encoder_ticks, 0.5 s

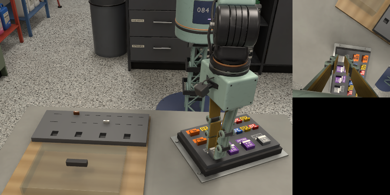R joints 3 71 55 0 54 -117, 1065 -51 74, 0 0 -100, -91 -41 0, 27. Torso joints 285. Base. Camera 1729 -198 659, -84 -5 -55, -6 100 0
2080,2857,2670,2048,2667,714,27,285,0,0,2048

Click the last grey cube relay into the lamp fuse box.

2080,2875,2660,2048,2659,713,0,284,0,0,2048
